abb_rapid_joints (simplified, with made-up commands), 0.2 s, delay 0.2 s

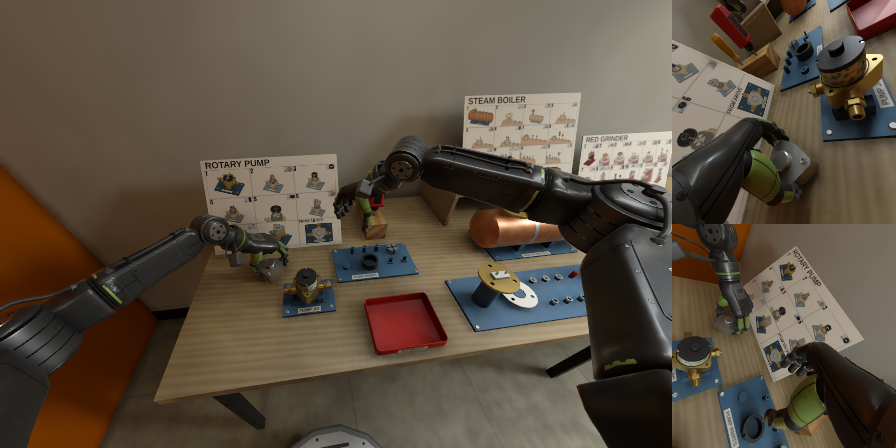R joints 97 43 -91 97 84 -57 18, 546 -115 192, 0 0 -100, 77 63 1, 66, tips 15 6 124, 21 87 125, 4 87 125, -13 88 121, -28 90 109. L joints 66 37 -73 80 86 -54 -25, 561 121 26, 0 0 -100, -49 87 0, 61, tips 16 -9 125, 25 -86 125, 5 -84 125, -10 -43 56, -22 -42 51. Torso joints 363. Base. Head -8 40. Camera 108 -12 561, 75 -11 -65, -14 -99 0
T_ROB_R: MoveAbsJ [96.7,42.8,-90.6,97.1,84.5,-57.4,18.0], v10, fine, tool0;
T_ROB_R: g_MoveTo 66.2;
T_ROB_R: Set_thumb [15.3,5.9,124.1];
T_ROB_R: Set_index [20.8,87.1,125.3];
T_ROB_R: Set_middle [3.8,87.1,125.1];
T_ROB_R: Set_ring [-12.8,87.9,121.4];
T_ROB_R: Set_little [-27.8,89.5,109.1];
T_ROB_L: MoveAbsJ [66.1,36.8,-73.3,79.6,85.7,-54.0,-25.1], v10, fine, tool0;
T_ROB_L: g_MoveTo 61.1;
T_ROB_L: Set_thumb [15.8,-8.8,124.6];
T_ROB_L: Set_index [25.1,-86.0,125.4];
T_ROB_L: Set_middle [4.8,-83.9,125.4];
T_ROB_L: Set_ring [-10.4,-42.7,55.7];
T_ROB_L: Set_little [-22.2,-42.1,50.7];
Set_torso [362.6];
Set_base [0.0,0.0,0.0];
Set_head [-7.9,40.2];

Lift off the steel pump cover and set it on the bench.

T_ROB_R: MoveAbsJ [96.6,42.7,-90.5,97.0,84.5,-57.4,18.0], v10, fine, tool0;
T_ROB_R: g_MoveTo 66.3;
T_ROB_R: Set_thumb [15.4,5.9,124.1];
T_ROB_R: Set_index [20.8,87.2,125.3];
T_ROB_R: Set_middle [3.8,87.3,125.2];
T_ROB_R: Set_ring [-12.8,88.0,121.4];
T_ROB_R: Set_little [-27.2,88.6,109.4];
T_ROB_L: g_MoveTo 89.5;
T_ROB_L: Set_thumb [15.4,5.7,124.0];
T_ROB_L: Set_index [24.5,-100.6,125.3];
T_ROB_L: Set_middle [5.6,-99.1,125.3];
T_ROB_L: Set_ring [-10.4,-41.7,59.7];
T_ROB_L: Set_little [-21.2,-39.7,54.7];
Set_base [0.0,-0.1,0.0];
